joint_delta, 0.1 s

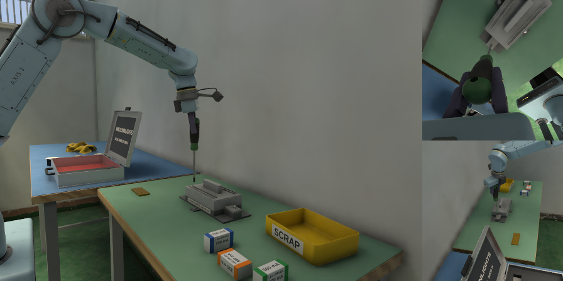R joints 13 24 17 86 -35 73 -156, 604 -30 216, 16 -9 -98, -60 -80 -2, 31. Torso joints 429. Base. Camera 192 -733 278, 56 82 -12, 83 -56 1

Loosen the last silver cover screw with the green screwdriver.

R495486483461489573525491 B500500500
